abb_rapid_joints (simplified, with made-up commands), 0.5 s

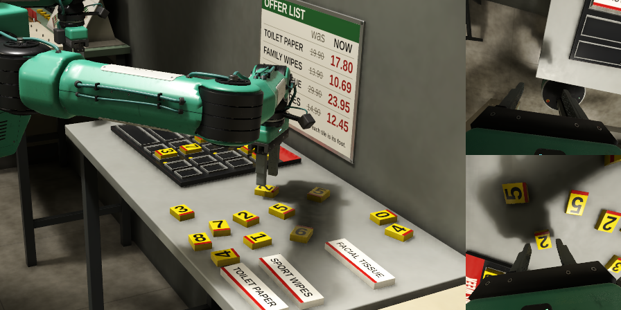R joints 88 70 -96 105 87 -82 -74, 538 -424 45, 0 1 -100, -94 -33 0, 52. L joints 91 52 -83 120 -85 96 52, 489 220 152, -1 0 -100, -27 -96 1, 80. Torso joints 603. Base. Camera -606 -1459 695, 66 66 -37, 71 -70 2
T_ROB_R: MoveAbsJ [88.1,70.4,-96.3,105.3,87.4,-81.8,-74.0], v10, fine, tool0;
T_ROB_R: g_MoveTo 51.8;
T_ROB_L: MoveAbsJ [91.2,52.5,-83.4,120.1,-85.3,95.9,52.5], v10, fine, tool0;
T_ROB_L: g_MoveTo 79.8;
Set_torso [603.0];
Set_base [0.0,0.0,0.0];

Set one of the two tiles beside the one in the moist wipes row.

T_ROB_R: MoveAbsJ [85.5,69.7,-97.0,104.4,85.9,-79.1,-75.0], v60, fine, tool0;
